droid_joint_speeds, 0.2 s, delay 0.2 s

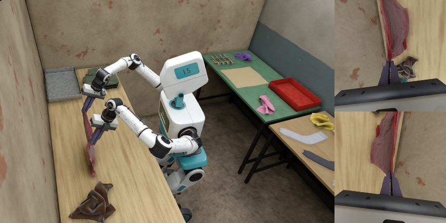R joints 130 22 -109 75 -72 77 -47, 604 -114 1113, 46 6 -89, 88 10 46, 4. L joints 126 27 -98 84 96 -89 -28, 572 144 1114, 47 6 -88, -88 -10 -47, 3. Torso joints 278. Base. Camera 550 1067 2134, -28 -70 -66, -96 27 11

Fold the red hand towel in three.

[0.03, 0.17, -0.03, 0.42, -0.02, -0.02, 0.22, 0.95, -0.01, 0.12, -0.02, 0.37, 0.07, 0.01, 0.24, 1.00, 0.002, 0.000, 0.000, 0.00]
